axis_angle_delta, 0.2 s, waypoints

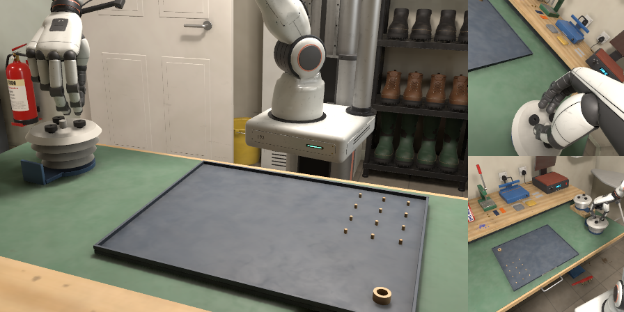R 619 -297 979, -1 1 -100, 87 49 0, 34, tips 21 39 176, 34 94 178, 9 94 178, -14 57 94, -30 56 84. Base. Camera 1359 528 1263, -81 -46 -36, -50 87 0

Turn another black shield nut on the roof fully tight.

position: 0.1 -2.3 0.5; rotation: -0.01 -0.01 -1.00 12.7; gripper: 3.4; thumb: 0.0 0.0 0.0; index: 0.0 0.0 0.0; middle: 0.0 0.1 0.0; ring: 0.0 0.0 0.0; little: 0.0 0.1 0.0
base: 0.0 0.0 0.0
